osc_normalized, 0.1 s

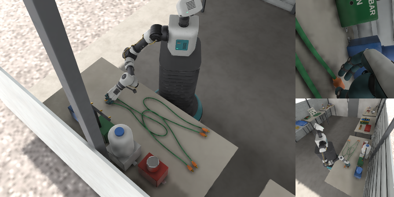R 412 -505 24, -4 -60 -80, 95 -26 16, 20, tips 15 29 124, 24 64 125, 6 64 126, -10 40 66, -21 39 60. Base. Camera 1488 -83 1608, -58 -7 -81, -10 100 -2

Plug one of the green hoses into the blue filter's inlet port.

[0.001, -0.002, -0.014, 0.000, 0.000, 0.000, 0.75, 0.000, 0.006, 0.000, 0.000, -0.012, 0.000, 0.000, -0.013, 0.000, 0.000, 0.000, 0.000, 0.000, 0.000, 0.000, 0.000, 0.000, 0.000]
